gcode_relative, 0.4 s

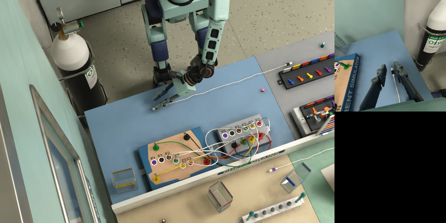R 473 -251 920, 1 -77 -64, -100 -1 0, 28. Base. Camera 1317 -436 2838, -38 10 -92, 31 95 -2

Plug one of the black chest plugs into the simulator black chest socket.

G91 G1 X-0.1 Y0.1 Z-3.2 A-0.4 B0.5 C0.1 S27.8
